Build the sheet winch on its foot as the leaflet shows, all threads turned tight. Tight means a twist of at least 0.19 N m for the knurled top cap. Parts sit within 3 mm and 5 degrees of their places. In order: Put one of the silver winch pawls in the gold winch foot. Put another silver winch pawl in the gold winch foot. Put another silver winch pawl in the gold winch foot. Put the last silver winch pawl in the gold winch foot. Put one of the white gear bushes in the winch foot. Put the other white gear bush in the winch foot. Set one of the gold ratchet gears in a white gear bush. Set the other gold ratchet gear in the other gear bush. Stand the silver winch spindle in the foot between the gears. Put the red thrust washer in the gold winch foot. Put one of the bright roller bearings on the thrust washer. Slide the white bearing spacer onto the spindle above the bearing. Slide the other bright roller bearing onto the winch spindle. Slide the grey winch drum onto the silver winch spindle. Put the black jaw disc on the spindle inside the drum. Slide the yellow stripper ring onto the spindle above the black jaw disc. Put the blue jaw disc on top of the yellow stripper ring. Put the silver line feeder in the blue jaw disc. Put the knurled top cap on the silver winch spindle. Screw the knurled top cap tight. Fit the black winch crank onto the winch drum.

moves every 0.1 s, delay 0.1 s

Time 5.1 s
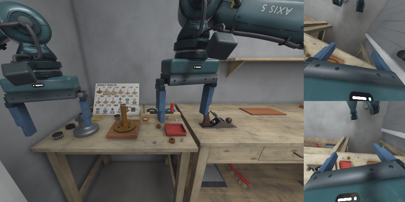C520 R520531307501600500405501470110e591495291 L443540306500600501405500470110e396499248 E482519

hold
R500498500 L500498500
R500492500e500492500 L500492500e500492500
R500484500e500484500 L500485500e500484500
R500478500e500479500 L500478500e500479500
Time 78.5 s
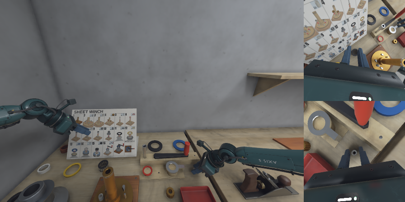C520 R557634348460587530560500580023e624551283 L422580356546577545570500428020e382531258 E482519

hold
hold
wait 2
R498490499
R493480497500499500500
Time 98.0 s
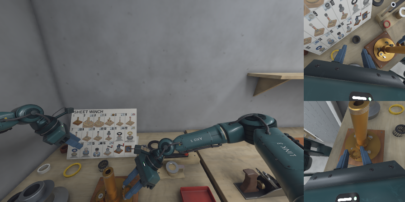C520 R475611311430565470460500592035e585549320 L416588345535587534569500428046e379533253 E482519

R495510504
hold
hold
hold
R500504500
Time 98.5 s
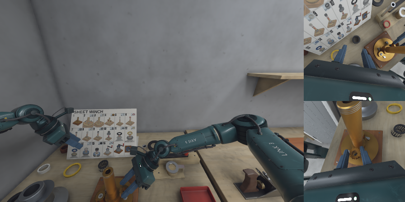C520 R472614313430565471461500592035e581551322 L416588345535587534569500428046e379533253 E482519

R501508500
R501508500500500501500
R500505500
R500504500
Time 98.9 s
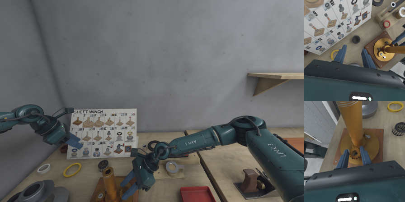C520 R472617313429564471461500592035e581553322 L416588345535587534569500428046e379533253 E482519

R500505500
R500507500
R500509500
R500509500
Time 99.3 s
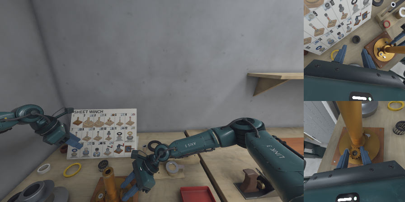C520 R472619313429564471462500592035e581554322 L416588345535587534569500428046e379533253 E482519

R500507500
R500503500
hold
L500500500
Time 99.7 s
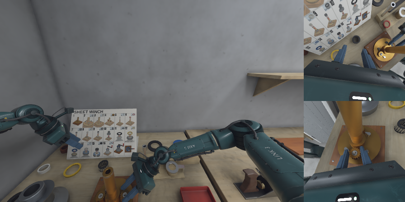C520 R472622313429564471461500592035e580556322 L416588345535587534569500428046e379533253 E482519

hold
R501502500500500499511
hold
hold
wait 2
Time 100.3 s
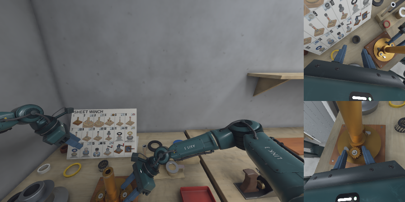C520 R472622313429564471462500592046e580556322 L416588345535587534569500428046e379533253 E482519

hold
R503493501e502492500
R507485503
R515477507502504497500
R522473511503507492497
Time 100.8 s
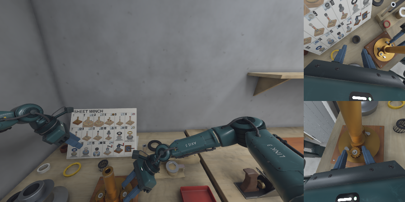C520 R474618313429565471462500592046e582552322 L416587345535587534569500428046e379532253 E482519

R523475522503510489500
R520480532503511487500
R515485538503511486500
R510488540503512486500
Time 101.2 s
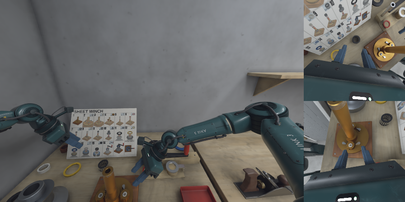C520 R483608323436575484475500597043e587537319 L416587345535587534569500428046e379532253 E482519

R507491540502512487500
R506491541501512486500
R505491542501511486500e474480504
R505490543501511486500
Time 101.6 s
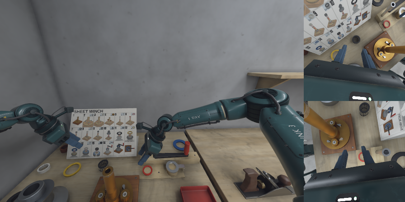C520 R487603340452587496492500600043e580527319 L416587345535587534569500428046e379532253 E482519

R506492542500511487500
R506495540500511488500
R504503530499508491500
R502508517500504495500
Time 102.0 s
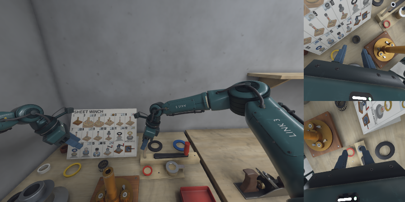C520 R489601358470595503509500600043e568523321 L416588345535587534569500428046e379532253 E482519

R501507507500502498500
hold
R500501500
hold
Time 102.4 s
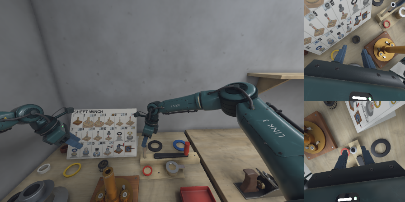C520 R490603363474597503513500599043e564525323 L416588345535587534569500428046e379532253 E482519

hold
hold
R499505498
R499512497
R499518497
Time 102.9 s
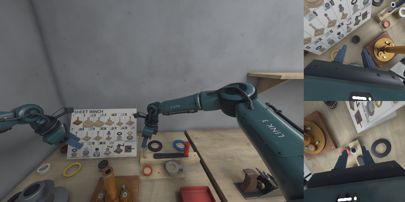C520 R489605362474597503513500599043e564525323 L416588345535587534569500428046e379532253 E482519

R499520499e501515504
R499517499e501514504
R500512500
R500506500
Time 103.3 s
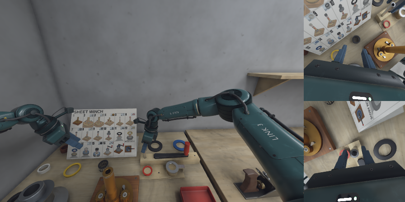C520 R489612362474597503513500599043e564530324 L416588345535587534569500428046e379533253 E482519

hold
hold
R500500500500500500460
R500500500500500500460
R500500500500500500460
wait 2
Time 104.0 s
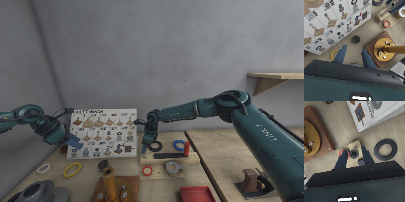C520 R489614362474597503513500599039e564531324 L416588345535587534569500428046e379533253 E482519

R500499500500500500461
hold
hold
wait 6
R500491500
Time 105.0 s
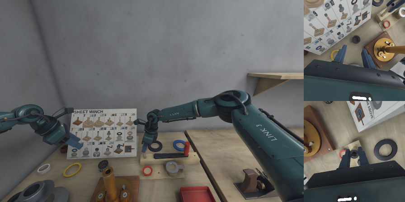C520 R489614362474597503513500599025e564531324 L416588345535587534569500428046e379532253 E482519

R500483500
R500478500
R500477498
R496472493
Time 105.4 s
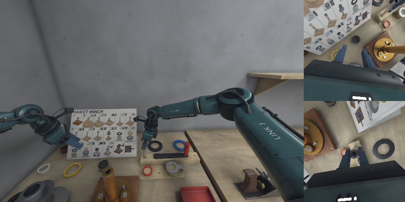C520 R489608362474597503513500599025e565529324 L416588345535587534569500428046e379533253 E482519

R492470485
R486466475
R482465468
R480466466
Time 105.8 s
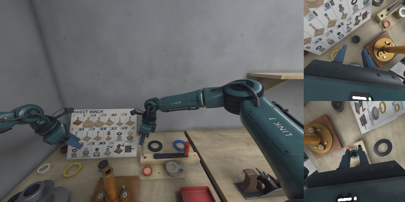C520 R486595356474597503513500599025e565521321 L416588345535587534569500428046e379533253 E482519

R480466465e491475489
R481467465e490475488
R481466465e490477487
R481466465
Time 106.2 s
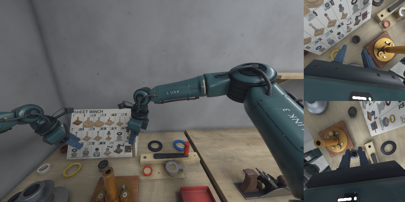C520 R477580341474597504513500599025e562510316 L416588345535587534569500428046e379532253 E482519

R480466465
R480467465
R480469465
R480480465
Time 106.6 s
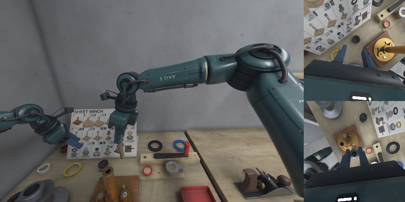C520 R469565325474597503513500599025e557501311 L416588345535587534569500428046e379532253 E482519

R482493469
R488506480
R495513493
R500511499
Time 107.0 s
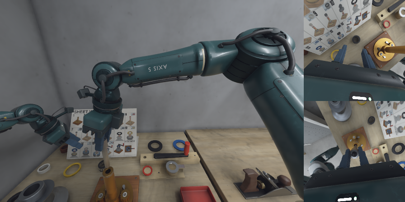C520 R461562313474597504513500599025e550497307 L416588345535587534569500428046e379532253 E482519

hold
hold
hold
hold
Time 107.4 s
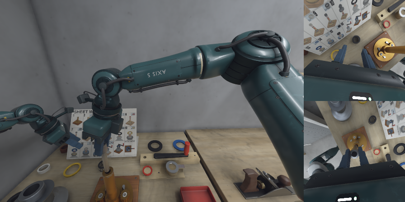C520 R461564312474597503513500599025e550498308 L416588345535587534569500428046e379532253 E482519

hold
R500500500
R500501501
hold
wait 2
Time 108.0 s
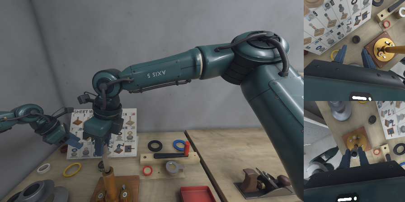C520 R461564313474597503513500599025e550498308 L416588345535587534569500428046e379532253 E482519

R500501501e499498499
R499504502e498499499
R499505501
R500505500
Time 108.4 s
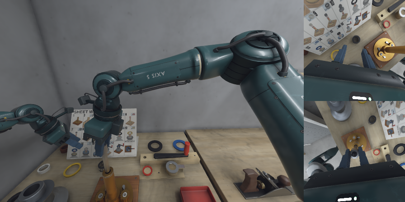C520 R461566313474597503513500599025e550498308 L416588345535587534569500428046e379532253 E482519

R501506500
R500510500
R500517500
R500523500
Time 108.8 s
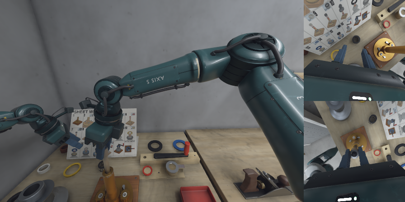C520 R461570313474596503513500599025e549499308 L416588345535587534569500428046e379532253 E482519

R500526500
R500527500
R500525500
R500521500
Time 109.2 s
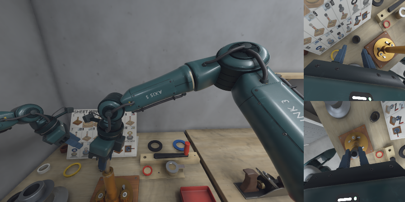C520 R461581313474597503513500599025e547502311 L416588345535587534569500428046e379532253 E482519

R500515500
R500509500
hold
hold
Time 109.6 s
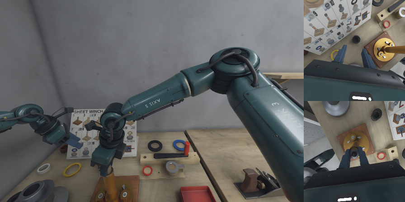C520 R461587313474596503513500599025e545504312 L416588345535587534569500428046e379532253 E482519

hold
R500500500500500500511
hold
hold
hold
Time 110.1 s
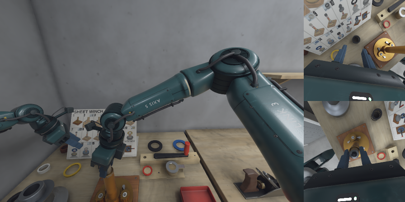C520 R461587313474596503513500599035e545504312 L416588345535587534569500428046e379532253 E482519

hold
hold
R502492500
R504484500e507491495
R509482500500504502500
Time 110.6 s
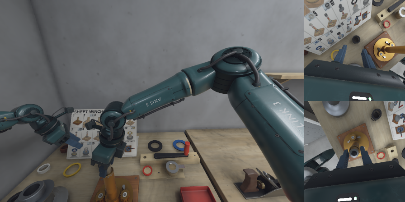C520 R462584313474596503513500599036e547503311 L416588345535587534569500428046e379532253 E482519

R515486501501509503500
R520499503501513505500
R523511504501516506500
R522517504502518506500
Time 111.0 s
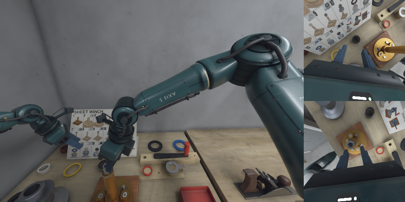C520 R468582314469595509528500596036e553499309 L416588345535587534569500428046e379533253 E482519

R521518504503518506511
R520519505503517506500e502489489
R519518506503517506522e504499498
R518518507503518505500e507508507
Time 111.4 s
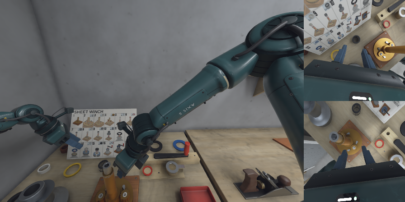C520 R479591317464590523554500584054e557493303 L416588345536587534569500428046e379533253 E482519

R518518508504518505515e510518516
R516518511505518505500e513528524
R513517513505518505500e513536527
R512518515505518505500e511541526
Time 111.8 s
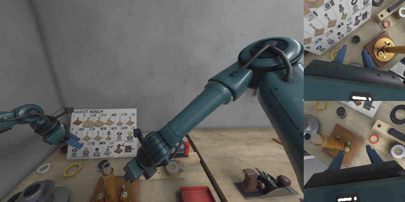C520 R485598320465586536572500569069e561500310 L416588345535587534569500428046e379532253 E482519

R511517517506518504500e508540523
R511517517506518503500e499533517
R509517518506518503500e492524513
R507517520506517503500e486519510
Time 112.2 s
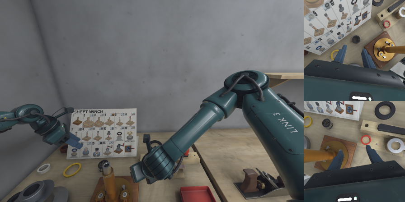C520 R490606328474580554590500544069e563519320 L416588345535587534569500428046e379532253 E482519

R507517521507517502500e483518509
R506517522507518502500e481519508
R505517523507518502500
R505517523507517501500
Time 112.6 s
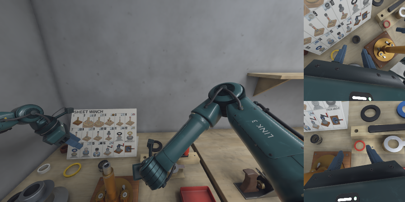C520 R492613337485574565598500522069e557525323 L416588345535587534569500428046e379532253 E482519

R505519522507517500500
R505520521506517500500
R505521519506516500500
R504518513505512500500e482518501
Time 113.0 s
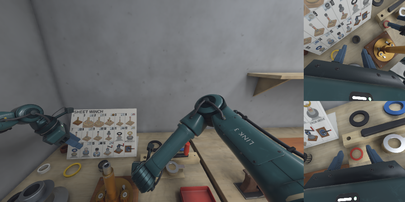C520 R494621346503567574600500496069e549535326 L416588345535587534569500428046e379532253 E482519

R502514506503507500500
R501507502
hold
R500500500
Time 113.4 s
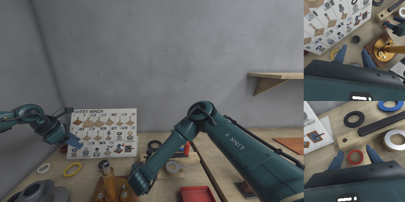C520 R495626349510564576599500487069e544541326 L416588345535587534569500428046e379532253 E482519

hold
R499501499
R498504497
R498508495
R498510497
R499510499e501514501
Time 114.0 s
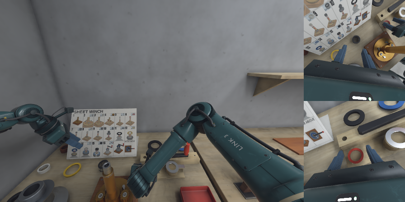C520 R494629347509564576599500487069e542544326 L416588345535587534569500428046e379532253 E482519

R500506500e503510501
hold
hold
R500500499500500500460
